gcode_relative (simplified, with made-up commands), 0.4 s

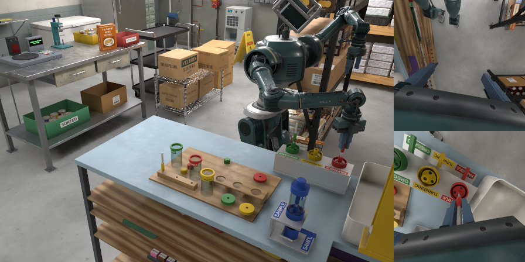R 545 -289 195, 1 0 -100, 58 81 1, 13. L 304 247 351, 0 0 -100, -1 100 0, 110. Base. Camera 963 -1516 861, -64 61 -47, 69 73 1

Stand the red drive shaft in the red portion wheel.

T1 G91 G1 X0.1 Y-0.1 Z-12.8 A0.0 B0.0 C0.0 S10.5
